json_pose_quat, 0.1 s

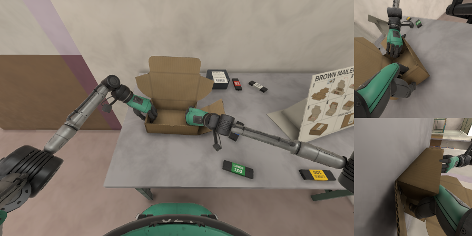R 545 -84 806, 81 -9 -58, 5 100 -9, 0, tips 13 42 122, 16 54 126, 4 52 126, -12 49 121, -27 48 109. L 508 149 816, 1 0 -100, 9 100 0, 4, tips 16 -52 119, 21 -71 125, 4 -71 124, -13 -70 121, -28 -70 109. Base. Head 0 46. Camera 119 -1 1318, 62 0 -78, 0 -100 0
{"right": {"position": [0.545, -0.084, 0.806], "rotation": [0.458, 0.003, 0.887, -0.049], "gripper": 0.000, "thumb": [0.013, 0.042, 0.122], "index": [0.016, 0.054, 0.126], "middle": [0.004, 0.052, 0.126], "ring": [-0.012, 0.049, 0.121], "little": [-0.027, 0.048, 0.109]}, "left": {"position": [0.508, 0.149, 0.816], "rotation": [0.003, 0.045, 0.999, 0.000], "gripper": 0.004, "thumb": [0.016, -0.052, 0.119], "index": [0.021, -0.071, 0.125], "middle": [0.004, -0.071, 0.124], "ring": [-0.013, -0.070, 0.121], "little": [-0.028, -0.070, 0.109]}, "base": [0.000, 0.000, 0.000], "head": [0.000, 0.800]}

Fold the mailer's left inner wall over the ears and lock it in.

{"right": {"position": [0.548, -0.088, 0.797], "rotation": [0.466, 0.004, 0.883, -0.054], "thumb": [0.018, 0.065, 0.112], "index": [0.019, 0.036, 0.119], "middle": [0.005, 0.044, 0.122], "ring": [-0.012, 0.046, 0.119]}, "left": {"position": [0.510, 0.152, 0.815], "rotation": [0.002, 0.042, 0.999, 0.003], "gripper": 0.000, "thumb": [0.017, -0.060, 0.116], "index": [0.021, -0.061, 0.123], "middle": [0.004, -0.065, 0.123], "ring": [-0.013, -0.067, 0.121]}}
